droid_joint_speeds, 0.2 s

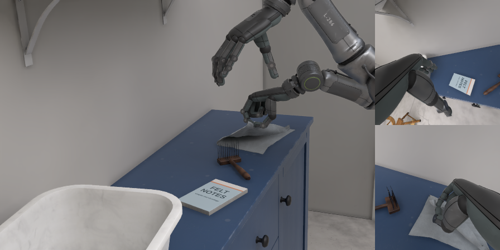R joints 0 2 113 -24 -66 52, 591 -339 68, 38 4 -92, 67 -71 24, 0, tips 20 47 127, 23 63 128, 8 53 75, -12 51 67, -26 50 60. L joints 49 -14 98 -18 -108 11, 709 26 330, 0 0 -100, -100 0 0, 114, tips 18 13 147, 25 -124 148, 5 -124 149, -15 -125 145, -33 -123 122. Torso joints 848. Camera 1033 1193 608, -14 -94 -31, -98 17 -6

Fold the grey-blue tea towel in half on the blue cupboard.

[-0.23, -0.07, -0.20, 0.28, 0.82, -0.44, 1.00, 0.000, 0.000, 0.000, 0.000, 0.000, 0.000, 0.000, 0.000, 0.000, 0.000, 0.000, 0.000, 0.000, 0.000, 0.000, 0.00, 0.00, 0.00, 0.00, 0.00, 0.00, 0.00, 0.000, 0.000, 0.000, 0.000, 0.000, 0.000, 0.000, 0.000, 0.000, 0.000, 0.000, 0.000, 0.000, 0.000, 0.000, 0.000]
